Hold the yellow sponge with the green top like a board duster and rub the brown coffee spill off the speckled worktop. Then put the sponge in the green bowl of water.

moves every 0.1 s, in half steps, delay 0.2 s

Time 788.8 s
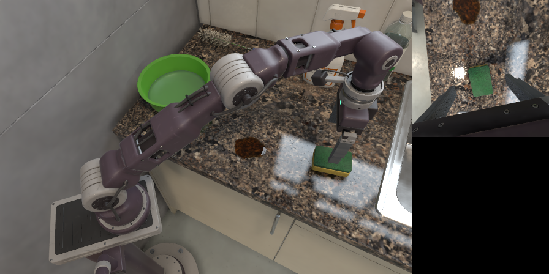C555 R565657351499600500525500597110e505590340

R508520499
hold
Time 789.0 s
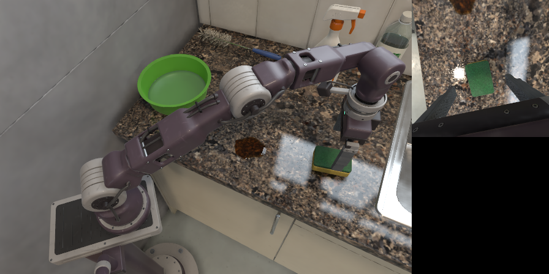C555 R567662351499600500527500596110e506592340

hold
hold
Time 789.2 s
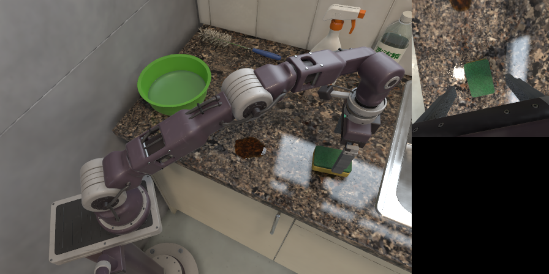C555 R568663351500600500528500596110e507593340

R500506500
R497528498
